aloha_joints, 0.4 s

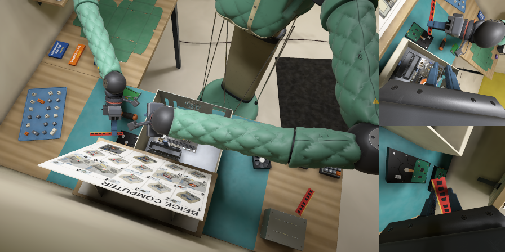R joints 63 51 -87 109 30 -42 -64, 827 -170 195, 66 33 -67, 33 67 66, 29. L joints 93 36 -106 107 106 -44 12, 728 -38 331, -3 -57 -82, -75 -52 40, 18. Torso joints 916. Base. Camera 901 297 1138, -28 -23 -93, -60 80 -1
[1.629, 0.623, -1.849, 1.869, 1.852, -0.766, 0.213, 0.17, 1.107, 0.893, -1.520, 1.903, 0.529, -0.734, -1.116, 0.26, 0.916, 0.000, 0.000, 0.000]

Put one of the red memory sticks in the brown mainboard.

[1.654, 0.557, -1.847, 1.808, 1.811, -0.758, 0.142, 0.17, 0.887, 0.907, -1.332, 2.106, -0.023, -0.738, -0.862, 0.17, 0.913, 0.000, 0.000, 0.001]
